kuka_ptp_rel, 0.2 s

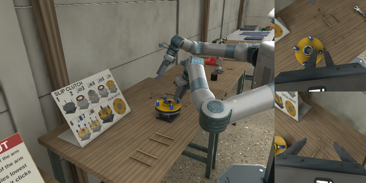R joints 85 47 -69 111 -112 93 59, 681 -256 167, 48 0 -88, 1 -100 0, 122. L joints 78 27 -69 120 -107 85 31, 563 -13 114, 26 -39 -88, -84 -55 0, 28. Torso joints 632. Base. Camera 646 1095 628, 13 -91 -39, -99 -11 -5

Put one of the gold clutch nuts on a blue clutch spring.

R: PTP_REL {A1 -1.62, A2 -1.33, A3 -0.43, A4 -6.93, A5 0.78, A6 -5.03, A7 -11.24}
L: PTP_REL {A1 2.28, A2 -0.08, A3 1.27, A4 0.33, A5 0.93, A6 2.69, A7 5.22}
